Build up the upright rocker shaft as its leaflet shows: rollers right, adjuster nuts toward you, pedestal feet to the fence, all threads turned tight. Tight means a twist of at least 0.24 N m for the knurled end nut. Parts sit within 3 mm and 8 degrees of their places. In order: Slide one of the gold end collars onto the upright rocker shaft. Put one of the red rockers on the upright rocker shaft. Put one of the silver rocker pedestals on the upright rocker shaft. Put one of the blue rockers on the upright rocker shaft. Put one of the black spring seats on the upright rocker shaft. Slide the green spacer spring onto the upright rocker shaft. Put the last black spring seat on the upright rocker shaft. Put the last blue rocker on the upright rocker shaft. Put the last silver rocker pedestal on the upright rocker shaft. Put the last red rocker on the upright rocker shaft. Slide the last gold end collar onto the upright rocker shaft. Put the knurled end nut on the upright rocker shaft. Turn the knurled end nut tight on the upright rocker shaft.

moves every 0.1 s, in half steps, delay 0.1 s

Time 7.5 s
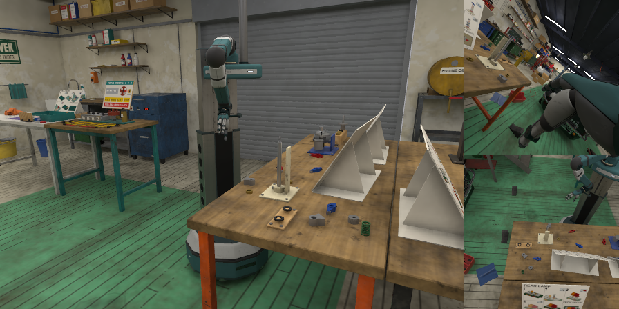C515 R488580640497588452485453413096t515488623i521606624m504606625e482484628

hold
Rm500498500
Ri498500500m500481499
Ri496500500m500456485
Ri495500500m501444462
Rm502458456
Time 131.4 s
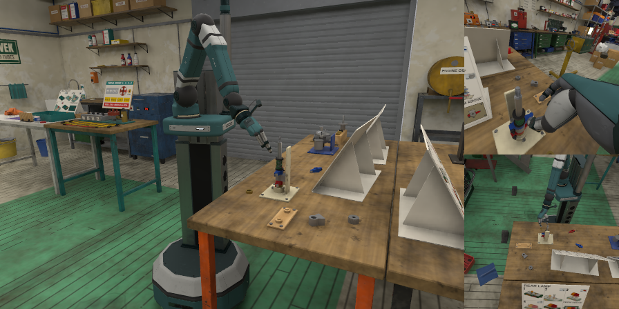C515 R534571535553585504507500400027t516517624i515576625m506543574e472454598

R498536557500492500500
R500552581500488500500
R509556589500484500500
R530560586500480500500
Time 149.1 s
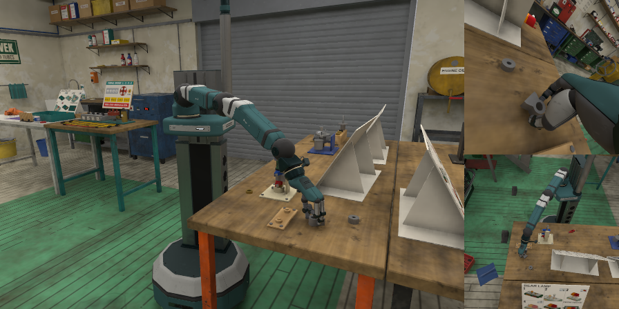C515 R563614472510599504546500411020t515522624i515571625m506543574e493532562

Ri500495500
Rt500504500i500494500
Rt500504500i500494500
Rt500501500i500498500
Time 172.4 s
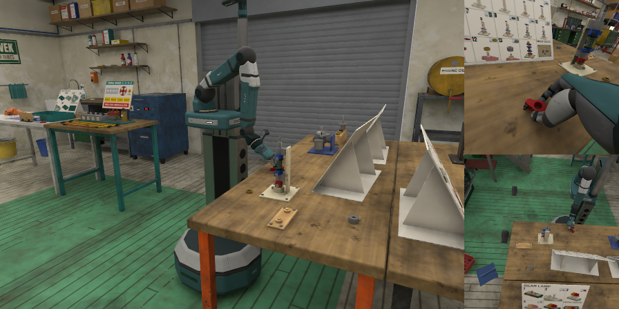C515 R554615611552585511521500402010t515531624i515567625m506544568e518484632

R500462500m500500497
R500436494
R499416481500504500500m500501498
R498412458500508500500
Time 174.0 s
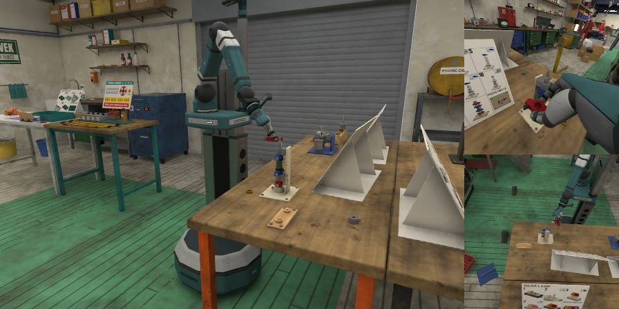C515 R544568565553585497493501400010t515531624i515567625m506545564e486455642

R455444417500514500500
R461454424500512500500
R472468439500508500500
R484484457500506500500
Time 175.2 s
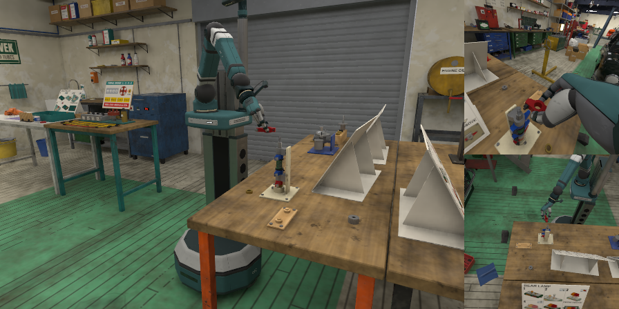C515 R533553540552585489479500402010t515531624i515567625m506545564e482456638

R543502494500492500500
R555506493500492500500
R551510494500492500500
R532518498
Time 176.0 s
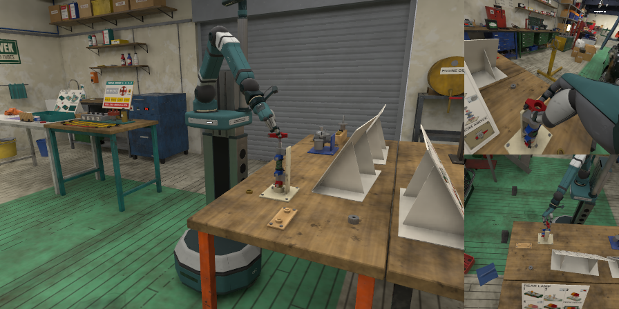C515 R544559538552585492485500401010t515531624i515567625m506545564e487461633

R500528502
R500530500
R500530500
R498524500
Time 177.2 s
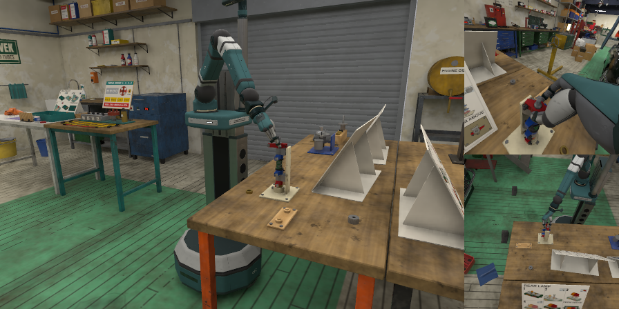C515 R544568538552585492485500401012t516529624i515568625m506545564e489465629

Rt500492500i500507500m500499503
R498498500t500492500i500507500m500499506
R478498497500504500500i500502500m500500506
R459498490500508500500m500500506
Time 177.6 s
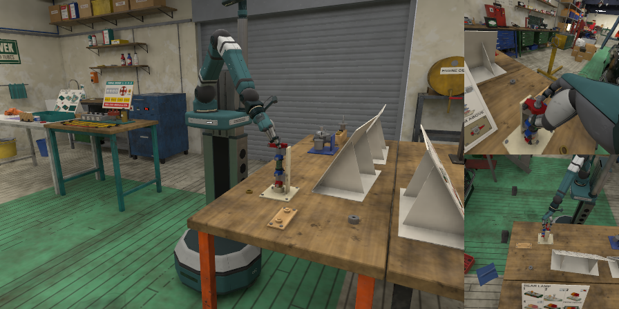C515 R544568538552585492485500401023t516521624i515575625m506543568e489465629

R452500476500510500500m500500505
R460500461500508500500
R478500457500506500500
R492500459500504500500m500500501
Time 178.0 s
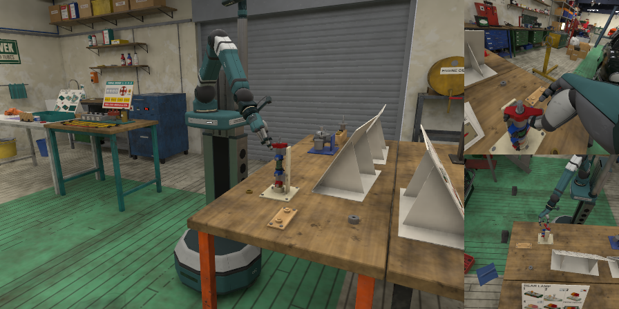C515 R536568533552585489479500402024t515520624i515574625m506543573e486465628

R502500468
R507500473
R507498481
R505498489
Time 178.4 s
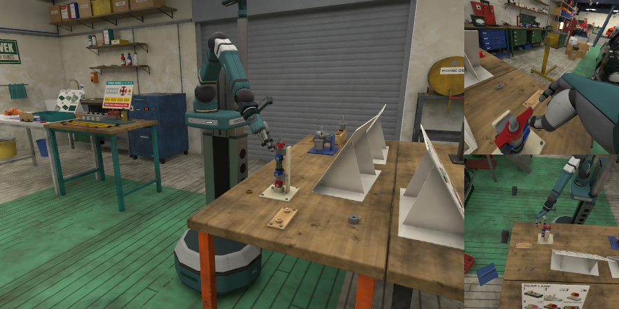C515 R536568526552585488478500403024t515520624i515574625m506543574e487469624

hold
R498496500
R487482509
R477464517500502500500
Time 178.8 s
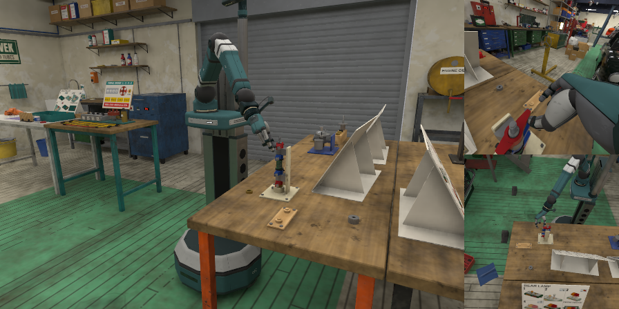C515 R536568525552585488478500403024t515520624i515574625m506543574e487470624

R476454523
R480456522500502500500
R488470516
R494482509
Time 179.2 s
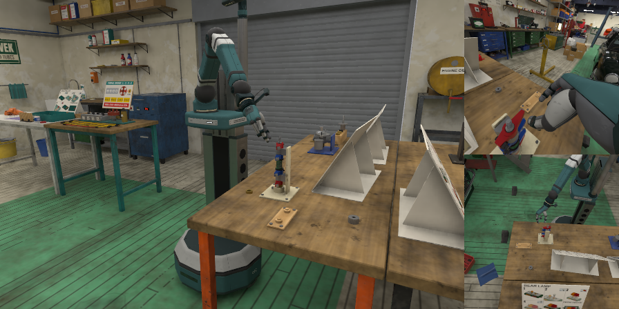C515 R532559529552585487476500403024t515520624i515574625m506543574e484463629

hold
hold
hold
R486524507500502500500t500498500i500502500
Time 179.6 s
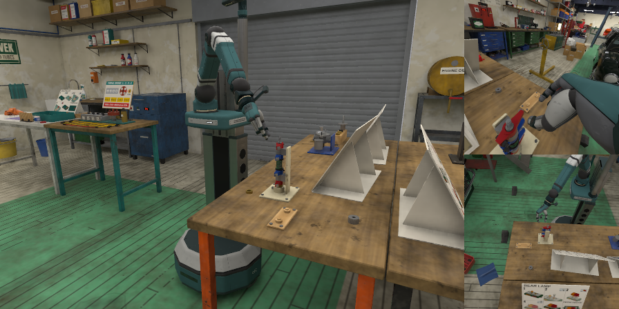C515 R532558530552585487476500403024t515520624i515574625m506543574e483462631

R471552516500504500500
R457576522500506500500i500502500
R452586525500506500500
R450592527500506500500t500499500
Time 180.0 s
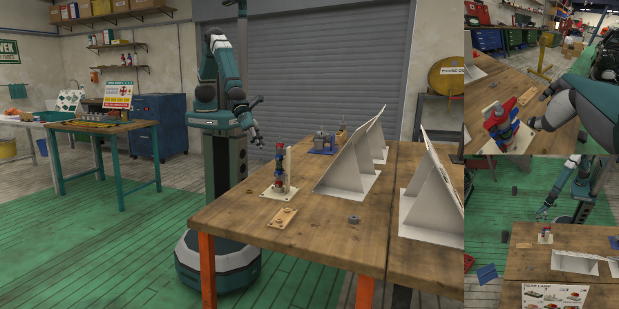C515 R526569533551585486473500404027t515518624i515576625m506543574e483463629

R450594527500506500500
R451594529500506500500
R451592529500508500500
R453590530500508500500
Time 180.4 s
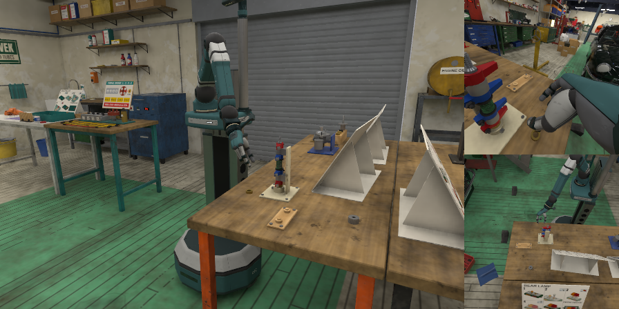C515 R516588539550585483469500405027t515517624i515576625m506543574e482470622

R455586530502506500500
R463570524502506500500
R473550516500504500500
R483530510
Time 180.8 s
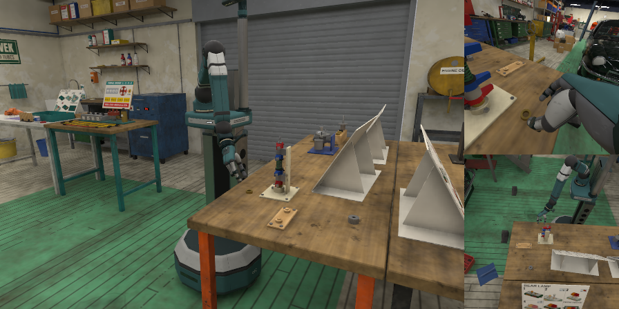C515 R508604544550585482465501406027t515517624i515576625m506543574e481478614

R490516506
hold
hold
R498500500500500500500
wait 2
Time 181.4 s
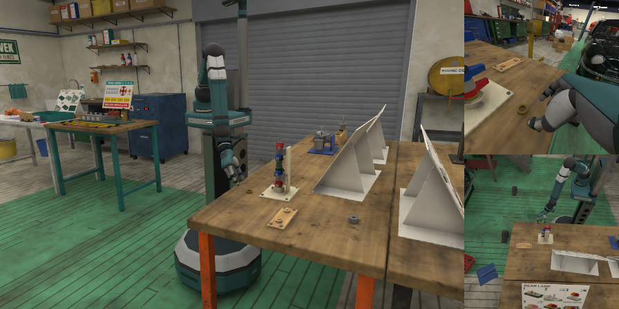C515 R506607545549585481464500407027t515517624i515576625m506543574e481481612

hold
R519514490500498500500
R538530479500494500500
R543538478500494500500
R533536484500494500500
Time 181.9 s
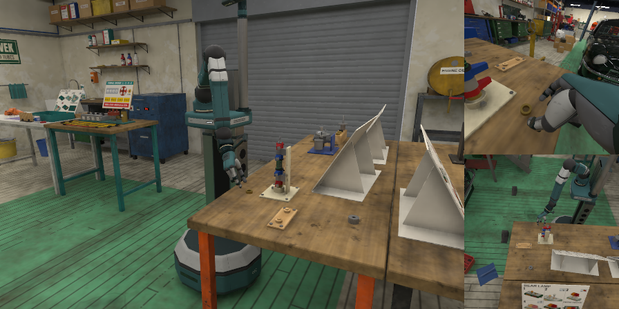C515 R510610543550585482466500406027t515517624i515576625m506543574e483485610

R518526492
R509514496
hold
R500504500
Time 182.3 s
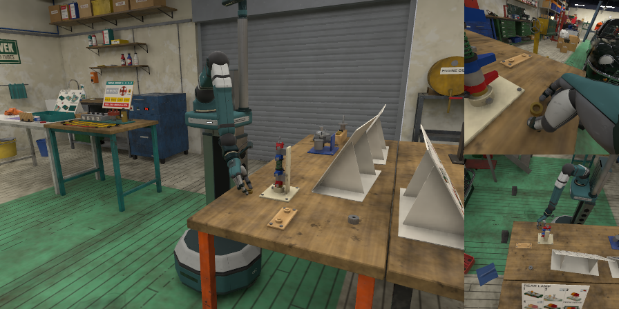C515 R514616541550585484468500405027t515517624i515576625m506543574e485490608

R500504500
hold
hold
Rt500505500i500496500
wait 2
Rt499504500i500495500
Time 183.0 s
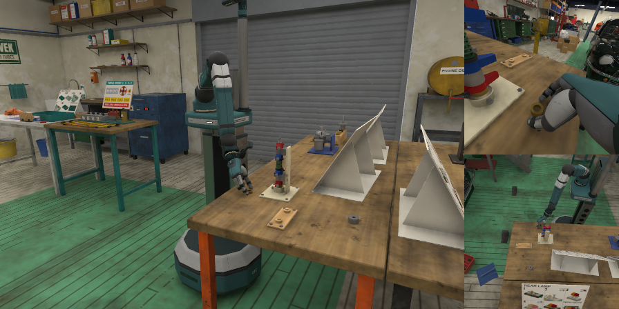C515 R515616541550585483468500405024t516520624i515574625m506543574e485491608

Rt499504500
Ri500495500
Rt499504500i500495500
Rt499504500i500495500
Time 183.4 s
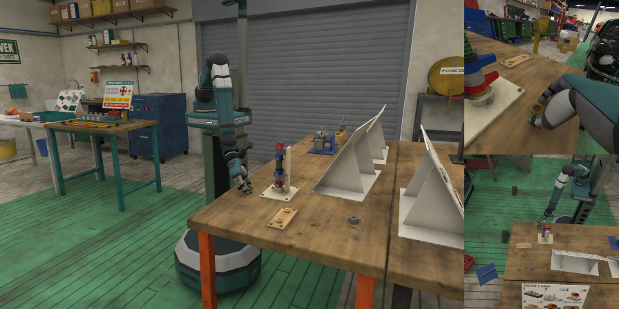C515 R515616541550585483468500405020t516522624i516571625m506543574e485491608

Rt499504500i500495500
Rt499505500i500494500
Rt499505500i500494500
Rt499501499i500498499
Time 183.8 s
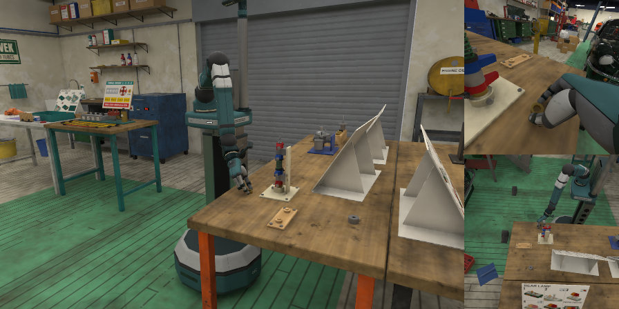C515 R515615541550585483468500405014t516526625i516567626m506543574e485491608

Rt499507498i500492497m500500499
Rt500513497i501487496m500500497
Rt500517495i502484495
Rm500500497
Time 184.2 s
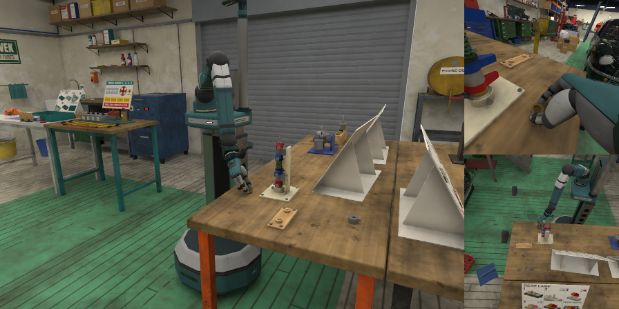C515 R515616541550585483468500405012t516527624i515565625m506544573e486491608

Rm500500497
Rm500500497
Rm500500497
hold
Rm500500497
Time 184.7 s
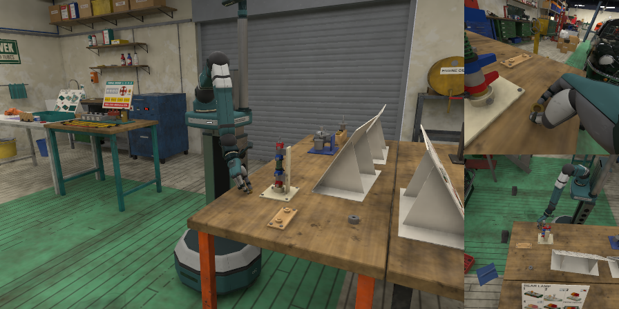C515 R515616541550585483468500405011t516528624i515564625m507544568e485491608

R500490502
R500468502m500500497
R504438499t500513497i502487497m500500497
R509412498500498500500t500508498i501492498m500501498
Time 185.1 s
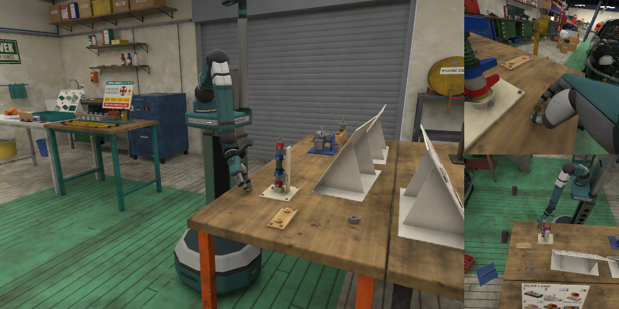C515 R515612541550585483468500405011t515528624i515564625m507544565e485488609

R519400499500496500500t500507499i501493499
R532398496500494500500i501492498
R540400496500494500500
R545400495500492500500i501492498
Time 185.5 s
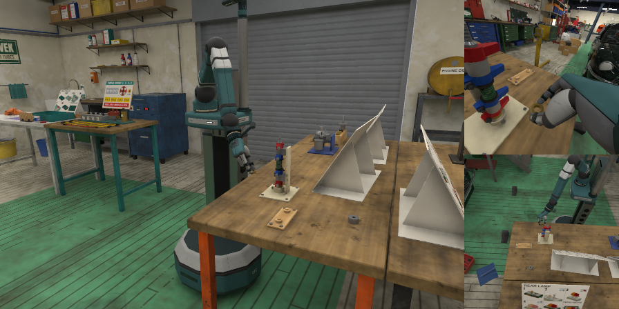C515 R519592540551585485471500404013t515527624i515565626m507545563e484475618

R546402497500492500500t501508498i501493498
R546402497500492500500
R546402497500492500500
R546404499500492500500
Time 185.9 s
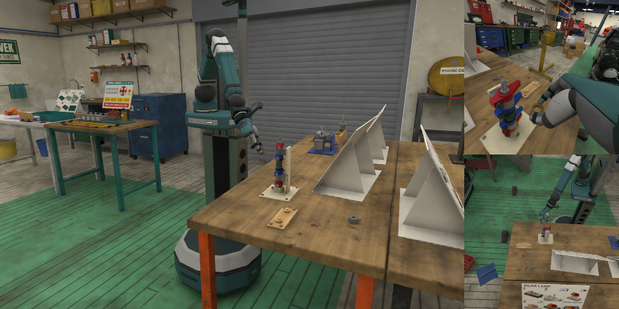C515 R528572539551585487476500403013t515527624i515565625m507545563e484464628

R541416500500494500500
R531438500500496500500i501492498
R521460499500496500500
R512478501
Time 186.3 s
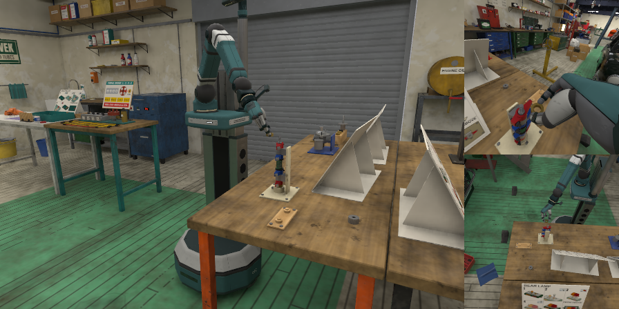C515 R535556539552585489480500402013t515527624i515565625m507545563e483458636

R508488502
R504494501
hold
hold
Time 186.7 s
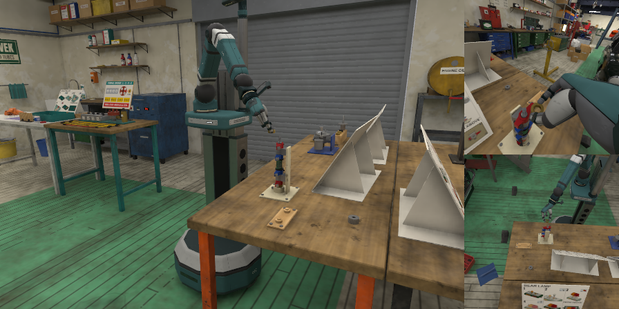C515 R537554539552585490481500402013t515527624i515565625m507545563e483457637

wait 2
R522500495500498500500
R540502489500494500500
R542512490
R528520495500496500500
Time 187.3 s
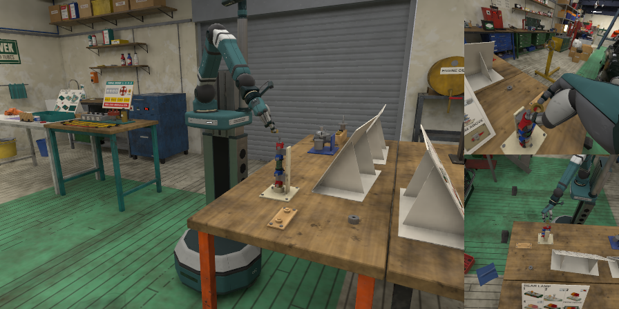C515 R539554539552585491482500402013t515527624i515565625m507545563e485459636

R513518499
R504516501
R500516500
R500516500
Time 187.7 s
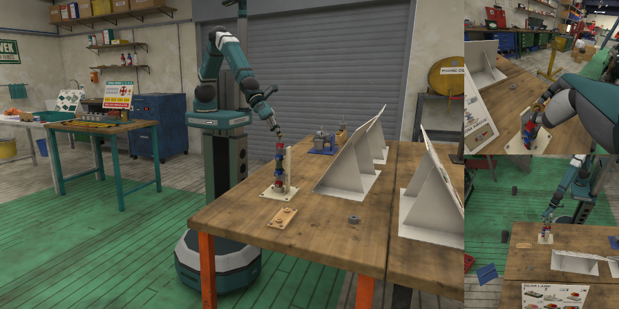C515 R544558537552585492485500401013t515527624i515565625m507545563e487461633

R500516502
R500516502
R500516502
R498514500
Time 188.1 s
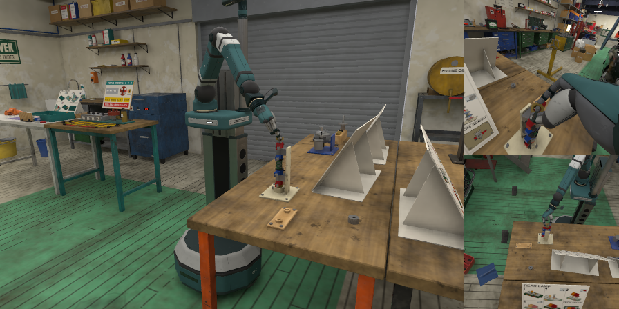C515 R544561538552585492485500401013t515527624i515565625m507545563e488463632

R498512500
R498512500
hold
hold
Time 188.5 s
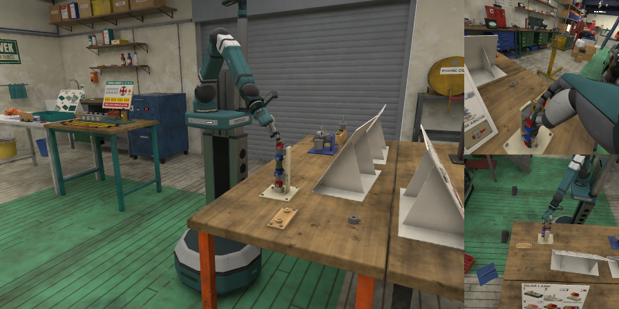C515 R544564537552585492485500401013t516527624i515565625m507545563e488464631

R500500500
hold
Rt500506499i500495499
Rt500502500i500498500
R500502500t500499500i500501500
Rt500497500i500503500
Rt500495500i500505500
Rt499492500i500508500m500500502
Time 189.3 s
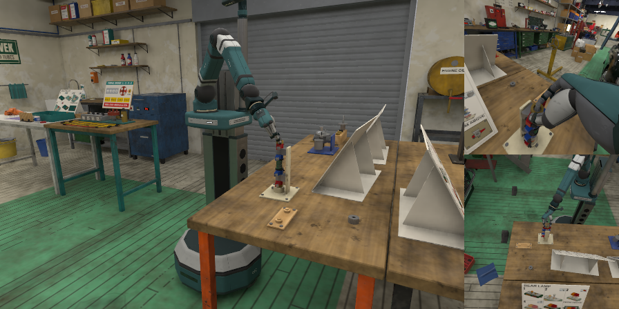C515 R544564538552585492485500401015t516525625i515567626m507545563e489464630

R496494501i500507500m500500506
R479476503500504500500t499497500
R461458507500506500500i500501500m500500506
R454452509500506500500t500501500m499499505
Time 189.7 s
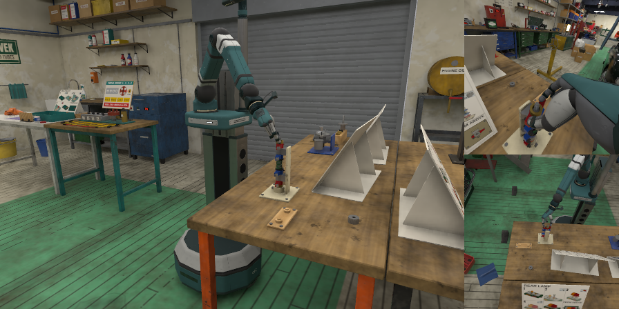C515 R544564538552585492485500401026t515519625i515574626m507544567e488463632

R457458508502506500500m499499505
R472472503502504500500
R485486500
R492494500
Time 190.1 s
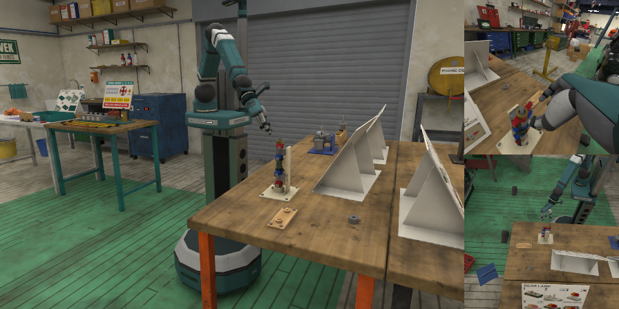C515 R535554539552585490480500402025t515519625i515574626m506543574e483457637

R496498501500500500500
hold
R500500500
hold
B504500502
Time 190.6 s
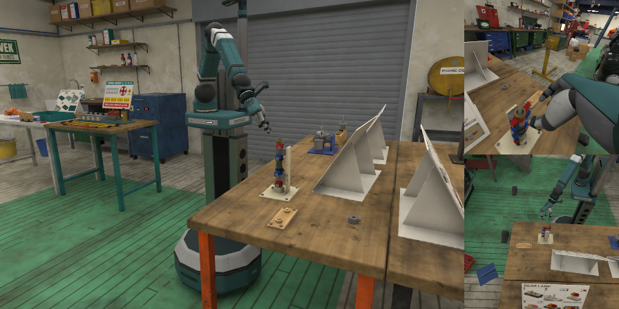C515 R534554539552585489480500402025t515519625i515574626m506543574e482457638

B511500505
B521500508
B529500508
B537500509
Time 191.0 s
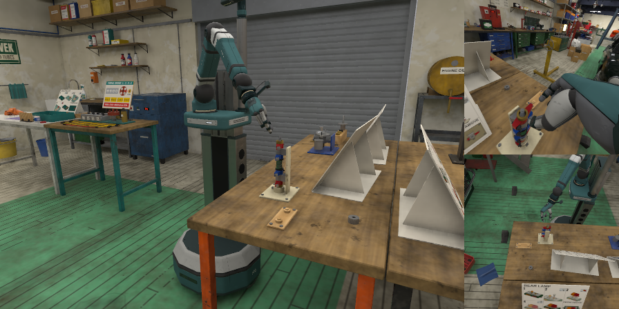C515 R536554538552585491482500402025t515519625i515574626m506543574e481457634

B544500512
B552500516
B558500520
R500500498 B563500524
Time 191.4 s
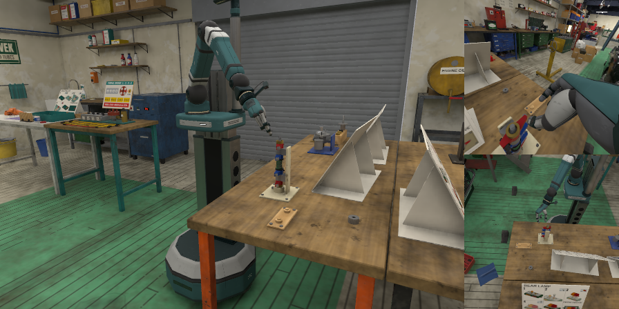C515 R534554527552585493487500401025t515519625i515574626m506543574e474457621

R502500500 B567500528
B571501530
B573501533
B575501533
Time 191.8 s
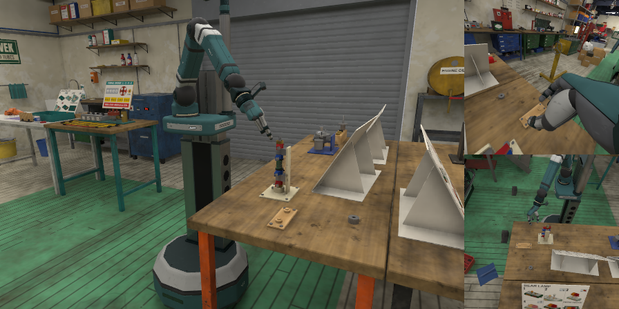C515 R532554510553585498495500400025t515519625i515574626m506543574e465457598

B575501534
B575501536
B573501536
B570501534
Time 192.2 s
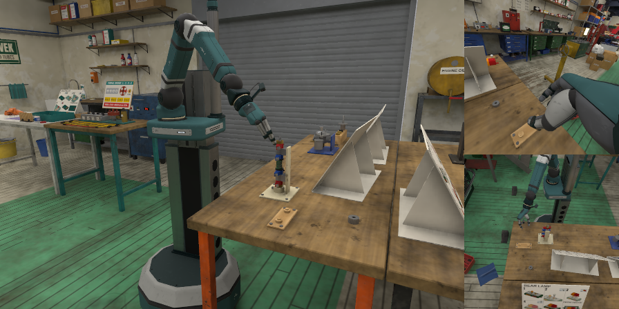C515 R532554490553585503505500400025t515519625i515574626m506543574e457457572

B567501533
B562501531
B556501528
B550501524
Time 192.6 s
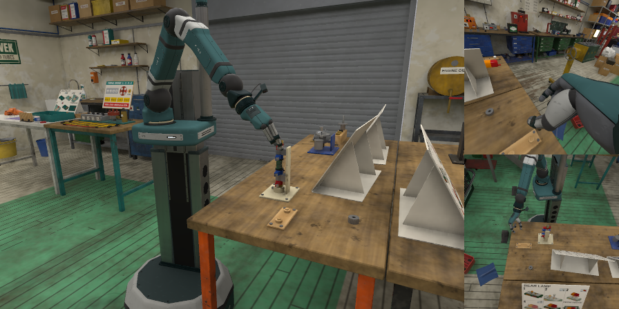C515 R534554473552585508514500401025t515519625i515574626m506543574e453457549

B542501520
B535500516
R498500500 B527500512
B519500509
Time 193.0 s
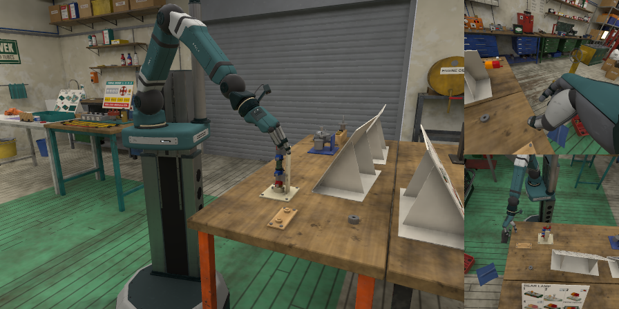C515 R537554463552585511520500402025t515519625i515574626m506543574e451457533

B510500506
hold
hold
R500498502
